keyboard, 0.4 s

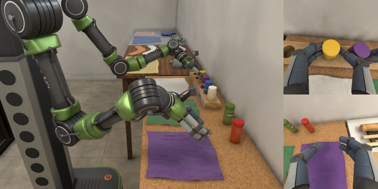R 177 383 527, 77 64 -3, -4 0 -100, 44, tips 0 -31 145, 12 30 147, -12 30 147. L 348 458 1161, 77 64 -3, -4 0 -100, 35, tips 0 27 145, 12 -24 146, -12 -26 147. Base. Camera 1369, -1 45 89, 100 2 0

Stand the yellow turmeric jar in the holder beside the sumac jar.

L> f1 thumb 0 15 3 index 0 -10 3 middle 0 -14 4
